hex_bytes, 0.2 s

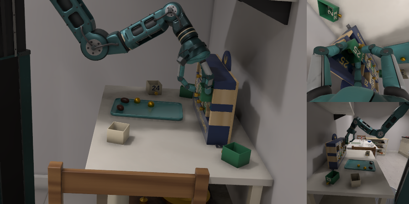R 175 400 1240, 27 96 3, -52 12 85, 49, tips 0 -39 153, 17 10 147, -34 20 153. Base. Camera 583, 2 35 94, 100 -7 0

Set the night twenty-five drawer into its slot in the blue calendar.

800800800800800800A6E8007E280281980B8017DE8127F8800800800
